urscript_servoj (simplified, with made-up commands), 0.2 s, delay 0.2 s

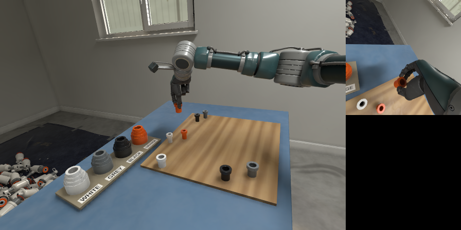R joints 56 72 -45 77 43 -85 65, 539 -600 132, 0 0 -100, 39 -92 0, 24, tips 15 28 124, 24 67 125, 6 66 125, -10 42 57, -22 42 52. Torso joints 634. Base. Camera 376 125 406, 23 -89 -40, -97 -22 -9
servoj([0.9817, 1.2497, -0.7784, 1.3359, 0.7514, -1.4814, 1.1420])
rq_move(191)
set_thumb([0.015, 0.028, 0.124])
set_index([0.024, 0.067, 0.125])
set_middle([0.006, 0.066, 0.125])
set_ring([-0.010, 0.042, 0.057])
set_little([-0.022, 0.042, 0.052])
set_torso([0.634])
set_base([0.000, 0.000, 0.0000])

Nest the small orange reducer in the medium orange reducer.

servoj([1.1534, 0.9651, -0.8154, 1.1394, 0.5798, -1.5475, 1.1053])
rq_move(230)
set_thumb([0.016, 0.040, 0.121])
set_index([0.023, 0.059, 0.123])
set_middle([0.006, 0.060, 0.123])
set_ring([-0.011, 0.042, 0.056])
